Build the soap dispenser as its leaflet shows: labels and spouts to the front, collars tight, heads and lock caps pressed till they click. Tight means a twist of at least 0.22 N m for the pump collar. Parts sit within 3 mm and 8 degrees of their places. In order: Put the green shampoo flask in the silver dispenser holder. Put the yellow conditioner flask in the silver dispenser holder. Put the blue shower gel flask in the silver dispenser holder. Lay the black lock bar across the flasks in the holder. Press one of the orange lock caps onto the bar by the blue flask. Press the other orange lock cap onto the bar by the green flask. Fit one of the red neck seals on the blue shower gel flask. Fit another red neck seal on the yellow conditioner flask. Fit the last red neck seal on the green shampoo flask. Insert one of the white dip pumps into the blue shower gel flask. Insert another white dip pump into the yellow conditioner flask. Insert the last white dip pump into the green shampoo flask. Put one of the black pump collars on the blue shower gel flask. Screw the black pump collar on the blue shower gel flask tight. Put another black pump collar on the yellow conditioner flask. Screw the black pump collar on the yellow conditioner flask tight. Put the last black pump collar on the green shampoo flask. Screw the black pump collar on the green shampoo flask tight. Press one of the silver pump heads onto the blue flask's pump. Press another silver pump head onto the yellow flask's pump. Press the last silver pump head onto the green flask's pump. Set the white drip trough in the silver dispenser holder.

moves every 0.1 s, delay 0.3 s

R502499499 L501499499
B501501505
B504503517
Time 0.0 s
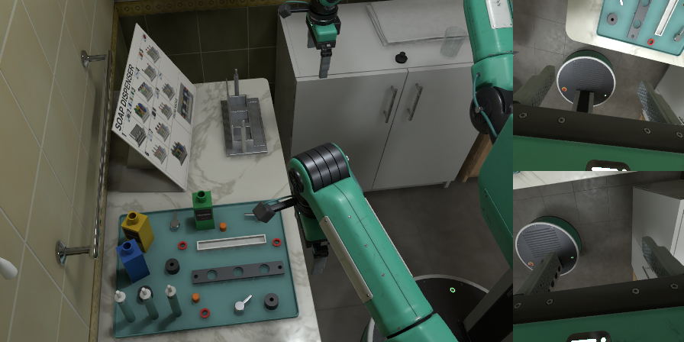C552 R542717506500600499483501599110e631655534 L526709367500600500482500598110e572677289

B508507533
B512510547
B515513560
B516514568
B517515572
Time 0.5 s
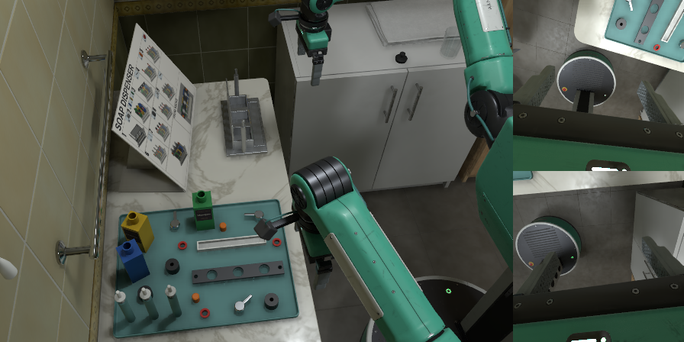C552 R530717492500600499475501597110e616655527 L526708353500600500474500596110e578677278

R503498501 B517515571
B516514566
B513511555
B510508543
B506505527
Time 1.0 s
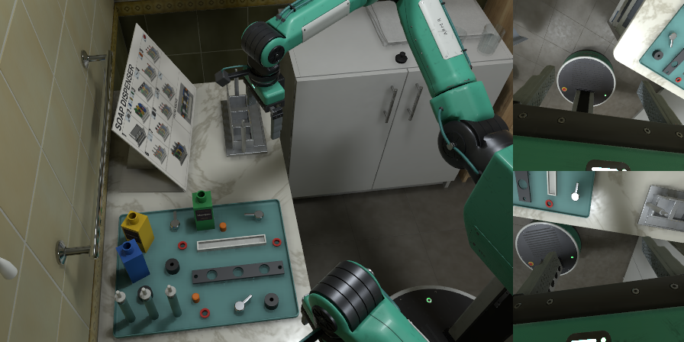C552 R502717445501600500452501588110e577655501 L532709309500600500451500587110e601677250

hold
hold
L502499501
hold
hold
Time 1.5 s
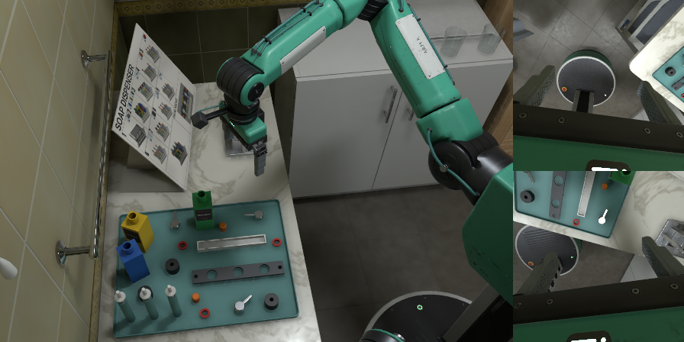C552 R495717428501600500444501583110e565655490 L538708295500600500443500582110e611677242

hold
hold
hold
hold
R501499501
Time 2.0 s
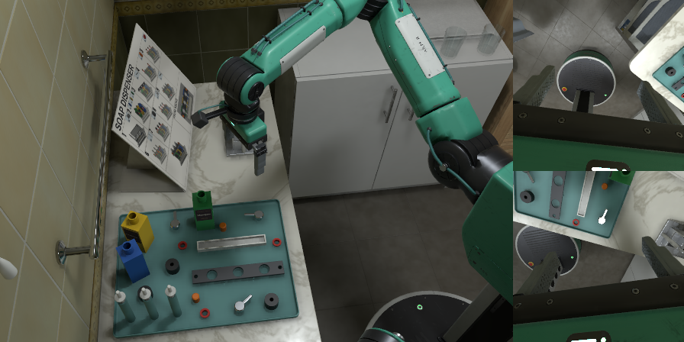C552 R495717428501600499444501583110e565655489 L537709295500600500443500582110e611677242

R501499502500502500500
R501500505499504500500e500505503
R501501509499506501500e501509506
R500502512499507501500e502512508
R499503514499508500500e502512508
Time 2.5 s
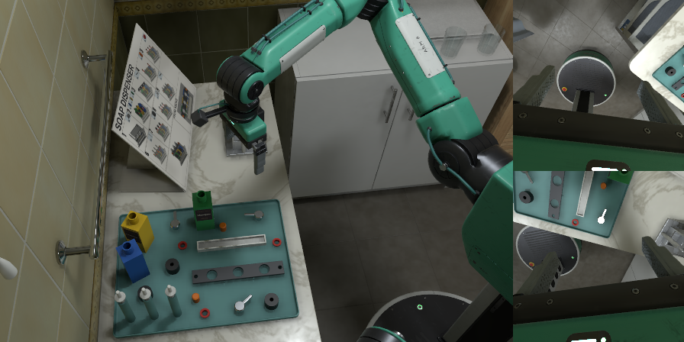C552 R495717429501600499447501585110e566656490 L537709295500600500444500583110e610677242

R499504515498510500500e502515509
R499506516498511500500e503518511
R499507517498512500500e502521511
R499509517498513499500e501524511
R498511515498514499500e499526510
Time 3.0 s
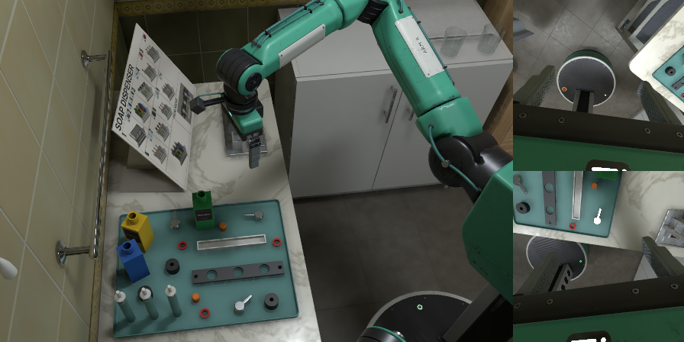C552 R494720437500600496461504592110e568663496 L537709295500600500443500583110e611677242

R498514513498514498500e498527509
R497515512498514498500e497528508
R497516509498514498500e495530507
R496516505498514498500e493531505
R496516502498513498500e490530502
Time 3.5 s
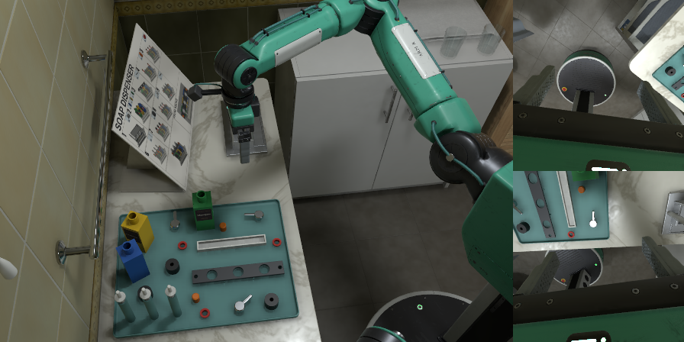C552 R492727445501600491485509598110e569675501 L537709295500600500443500583110e611677242

R495516499499512497500e488530500
R493515496500512498500e485527497
R493514493500511498500e483527495
R492512491500511498500e483524494
R491509489501510498500e482519492
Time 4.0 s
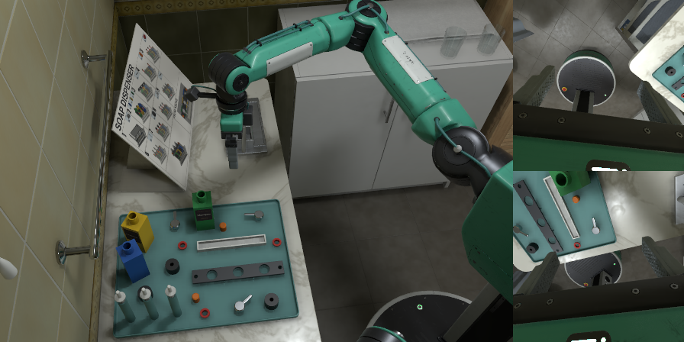C552 R489736446503599488509512599110e565690502 L537709295500600500443500583110e611677242

R491507488502510499500e481515491
R491505487503509500500e481513490
R491502487503508500500e481510490
R491500487503507500500e481508488
R491498487503507501500
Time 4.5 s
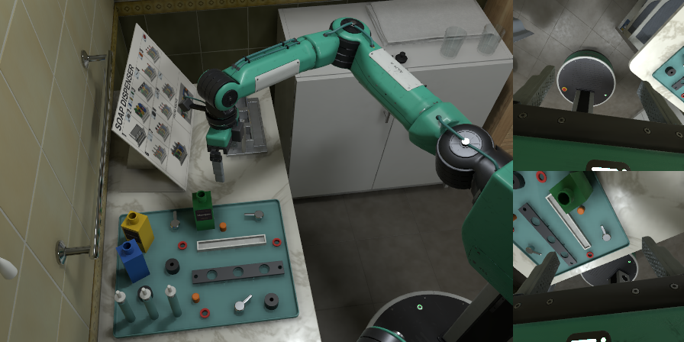C552 R483741440504599490527509596110e557699499 L537709295500600500444500583110e611677242

R492497488503507501500
R492496489503506501500
R493495491503505502500e487501490
R494494492503505502500e488500490
R495494493503504502500e490497492 Le498500502
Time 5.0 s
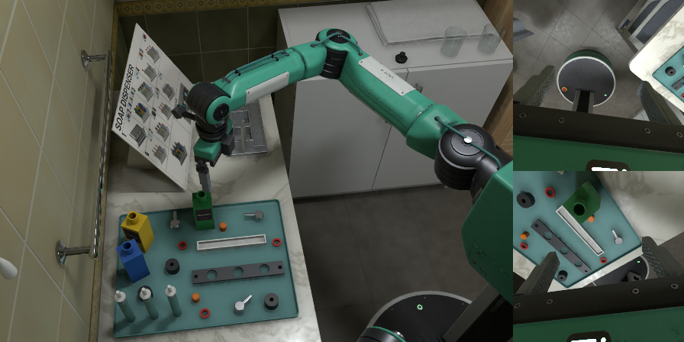C552 R478741434503600495539504592110e549702493 L537709295500600500443500583110e611677242

R497495494502503501500e491498493
R497494496502503501500e493497494 Le498501502
R499497498501502501500
R500497499
hold
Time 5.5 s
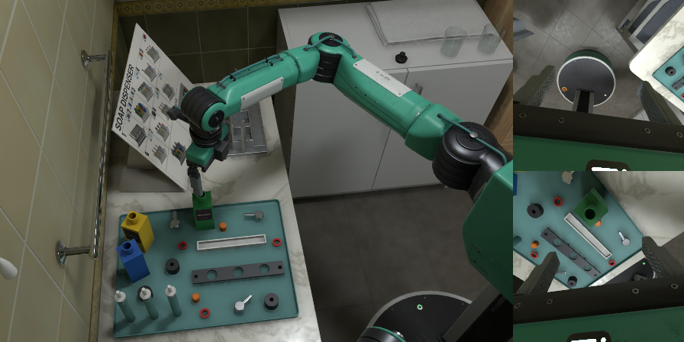C552 R475739431501600499545500589110e545701490 L537709295500600500444500583110e611677242

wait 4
R503498499
R503497498
hold
hold
hold
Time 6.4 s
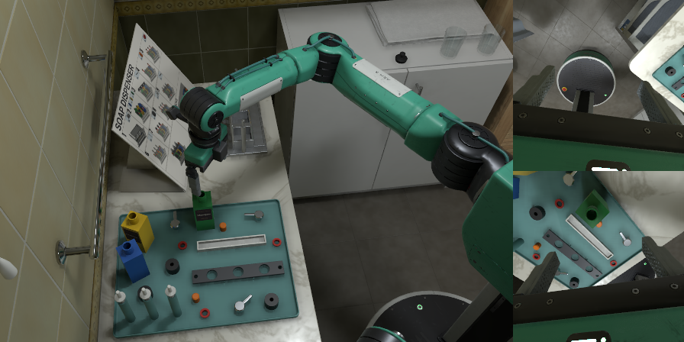C552 R475739430500600499546501589110e545701490 L537709295500600500444500583110e611677242

R496502501500509500472
R491505501500518500460
R490509501500523500460
R492511501500525501460
R494513502500527501500
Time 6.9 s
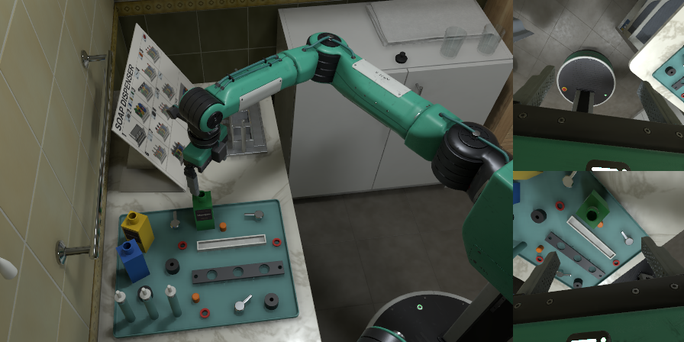C552 R473740430500600499556500583087e544701489 L538708295500600500443500583110e611677242

R496512501500527500500
R497513500500526500500
R497515500500525500500
R498515500500523501500
R500514500500520501500
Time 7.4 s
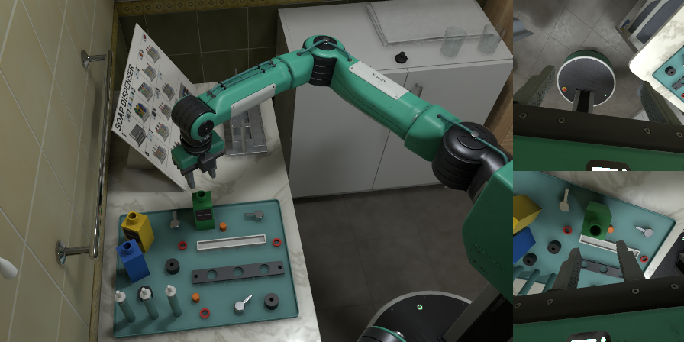C552 R469747431500600500588500548047e543702488 L537708295500600500444500583110e611677242

R501508500500512500500
hold
hold
hold
R501508501
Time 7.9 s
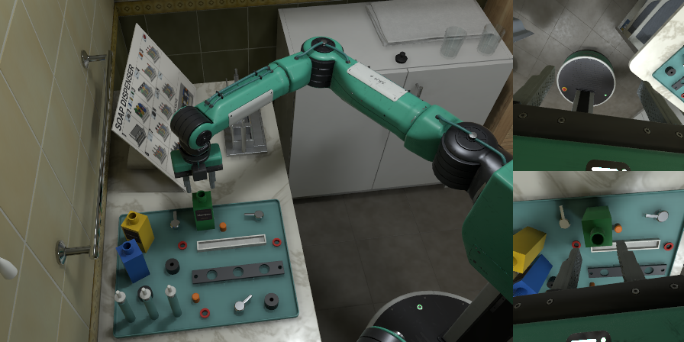C552 R468753431500600500598500521047e542703487 L537709295500600500444500583110e611677242

R501517502500499501500
R501523502
R501523500
R502519499
R502514499
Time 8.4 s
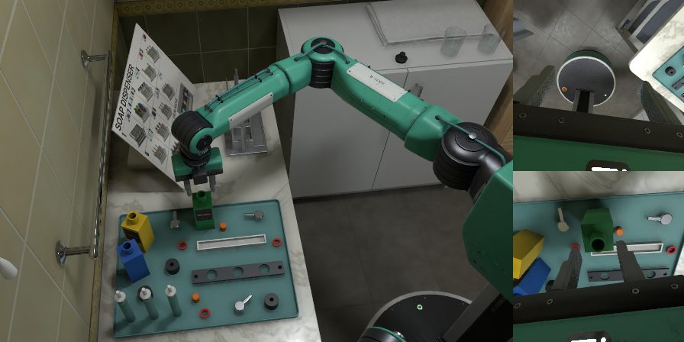C552 R468759432500600500597500522047e543703488 L537709295500600500443500583110e611677242

R502506500
R501501500
hold
R501499500500500500465
hold
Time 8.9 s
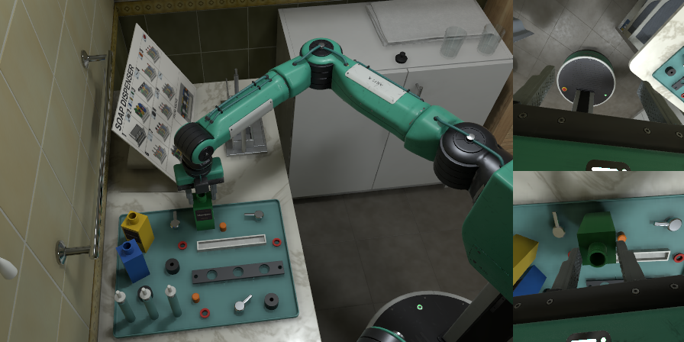C552 R468766432500600500597500522047e543704488 L537709295500600500444500583110e611677242

hold
hold
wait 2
R502486500500498500500
R503473502500496500500
R504459508500490501500
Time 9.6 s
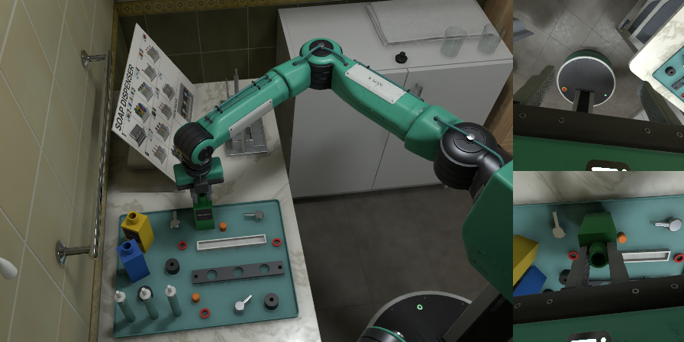C552 R468766432500600500597500522024e543704488 L537709295500600500443500583110e611677242

R507452515500484501500
R511451525500479500500
R514455532500476499500
R515461538501474500500
R516465541501472500500
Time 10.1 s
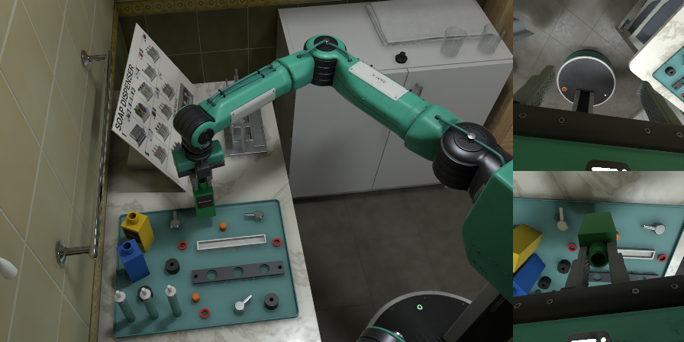C552 R470749436499600500592501539024e547702491 L537709295500600500444500583110e611677242

R517469543501471500500
R518473544501472500500
R518477545501472500500e521501514
R518479546501471499500e521504512
R519482548500471499500
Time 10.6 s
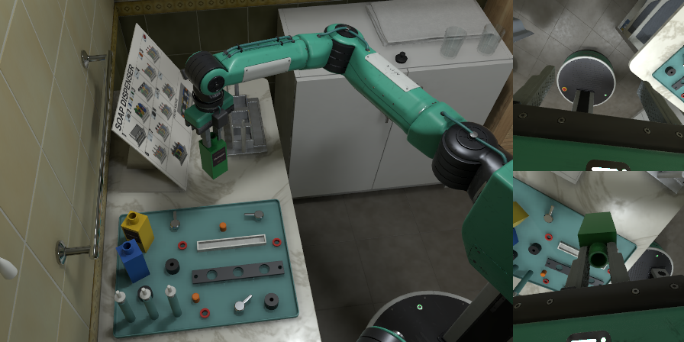C552 R477731457499600500562500578024e559700500 L537709295500600500444500583110e611677242

R519485549501472499500
R521489551501473500500e527494511
R521495551501474500500e531485512 Le498499502
R520503549500477500500e534478511
R517512542500480500500e531475508
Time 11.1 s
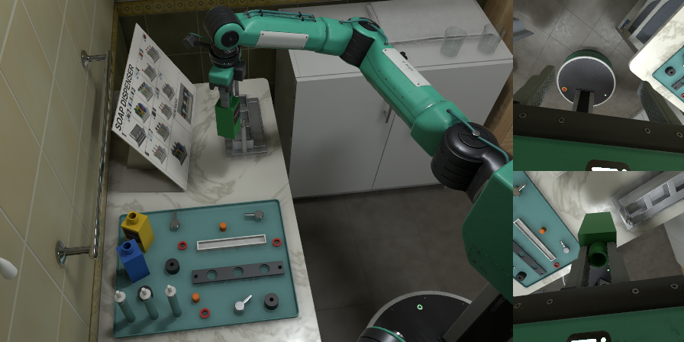C552 R486723482500600500516500599024e572700506 L537709295500600500443500583110e611677242

R512526528501486500500e523483505
R507539514501491500500
R503546504
R502547501
R502540500500499500500
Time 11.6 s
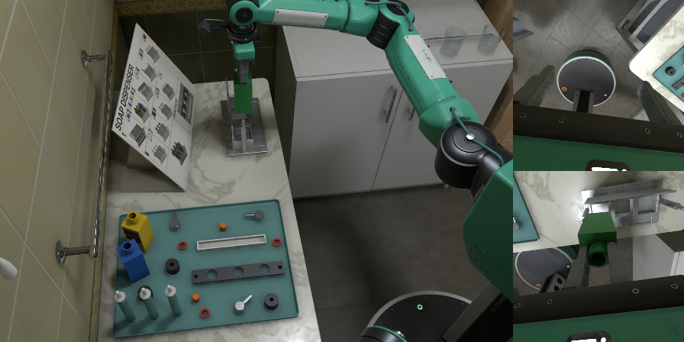C552 R494731502499600500482500598024e587692510 L538709295500600500443500582110e611677242

R502529499
R502515499500500500500
hold
hold
hold
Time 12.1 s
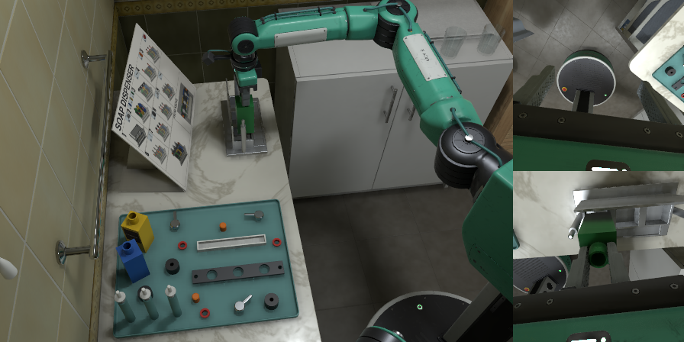C552 R494752503500600500479500598024e588692511 L537709295500600500444500583110e611677242

R500498499
R498498499499500500500
R496499498
R497499498499501501500
R499501499
R501502500
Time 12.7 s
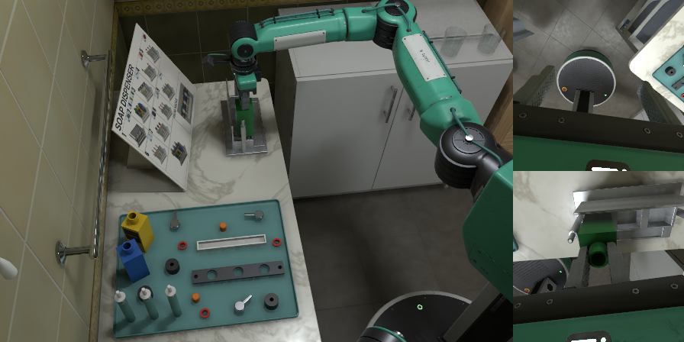C552 R494752503500600499479501598024e587692510 L537709295500600500443500583110e611677242

R502503500
R502504500
R501504500
R501503499
R502503499
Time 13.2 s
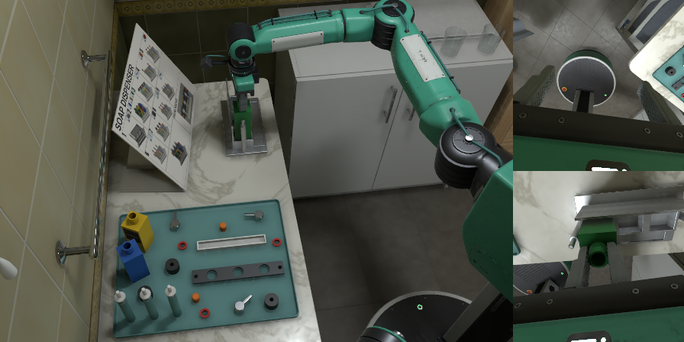C552 R493754502499600499480501598024e586692510 L537709295500600500444500583110e611677242

R502503499
R502503500
R501503500
R501503500
R501503499
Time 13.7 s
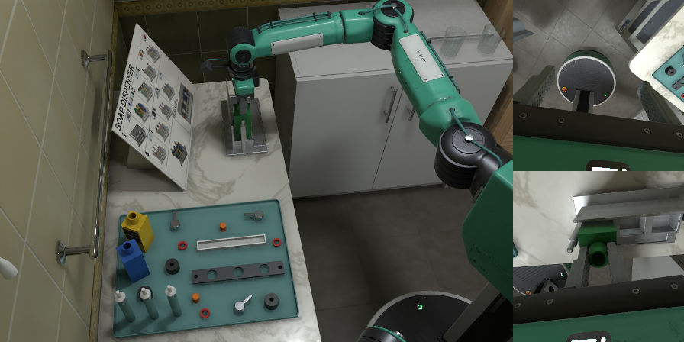C552 R493757502499600499480501598024e586693510 L537709295500600500443500583110e611677242

R502503499
R502503500
R502503500
R501503500
R501503499e498506500
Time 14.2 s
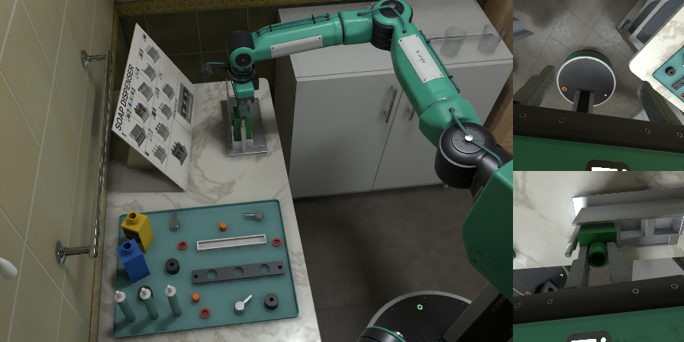C552 R493760502499600499480501598024e586693510 L537709295500600500443500583110e611677242

R502503499e498506500
R502503499e496501499
R502503500e496500499
hold
hold
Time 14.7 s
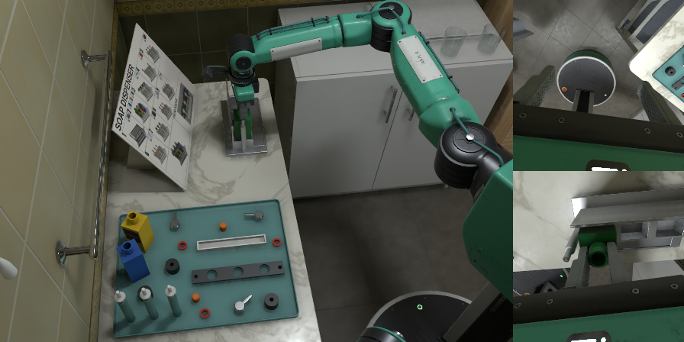C552 R493763502499600499480501598024e585694510 L537709295500600500443500583110e611677242

hold
hold
R501499499500500500515
R501496499500499500513
R501486500
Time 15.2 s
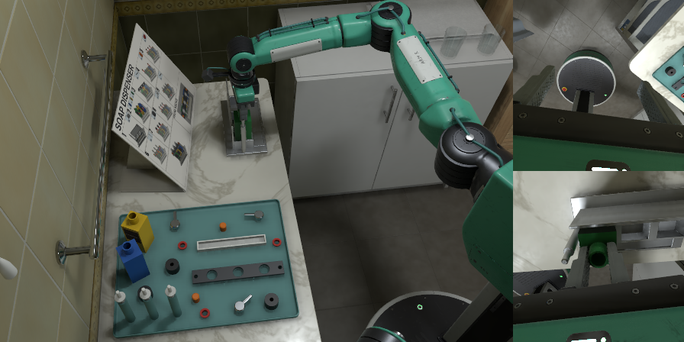C552 R493764502499600499480501598024e585694510 L537709295500600500443500583110e611677242

R500476499500501500500
R494473487500503501500
R486476474499504503503
R477481461499506504500
R473486454500507504500
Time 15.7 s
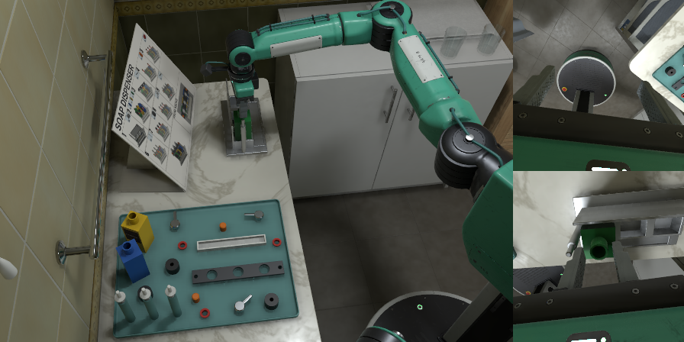C552 R491756501499600499481501598037e585693510 L538708295500600500443500583110e611677242

R471490451500508505500
R471492451499510506505
R470492451499511506500
R470493451500510506500
R469495450501510507500
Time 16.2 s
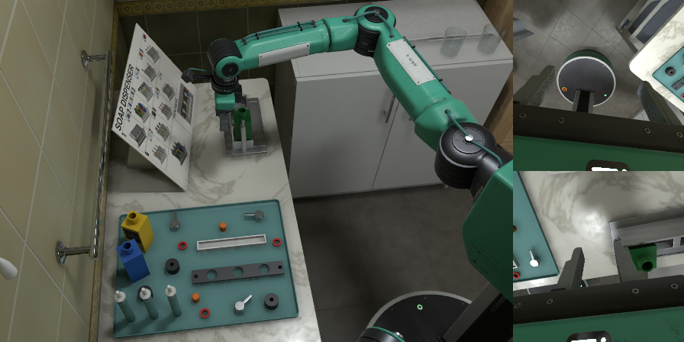C552 R477750478491600499495501600045e572695506 L537709295500600500444500583110e611677242

R469496450500511507500
R469496451500511507500
R469496452501511507505
R469497452501511506500
R469498452501510506500e459510465
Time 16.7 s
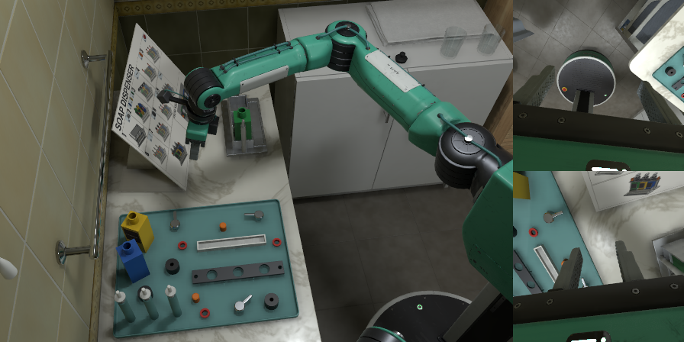C552 R460748452480598502514501599045e553700496 L537709295500600500444500583110e611677242

R468500453502510506497e460507461
R468500454502509506500e462506458
R469503455502508505500e465508456
R471505460501507504500
R477508471501505503500
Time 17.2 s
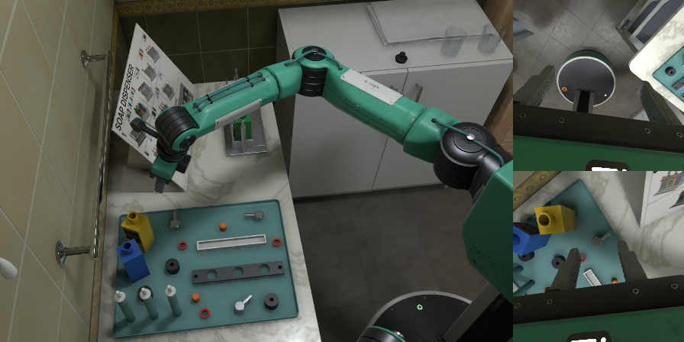C552 R442748428472596510533500595047e533705477 L537709295500600500444500583110e611677242

R483508483501503503500
R492505493
hold
hold
hold
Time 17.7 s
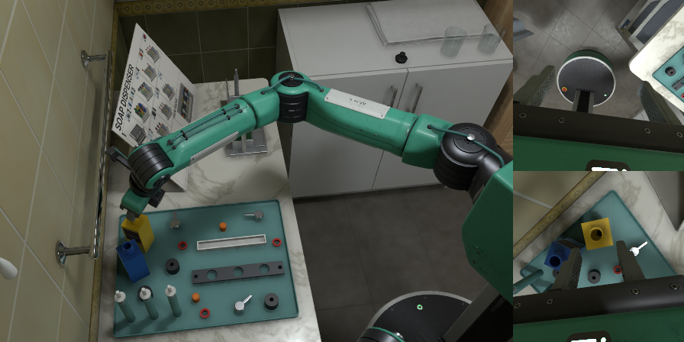C552 R431752414469594514540500591047e523708463 L537709295500600500444500583110e611677242

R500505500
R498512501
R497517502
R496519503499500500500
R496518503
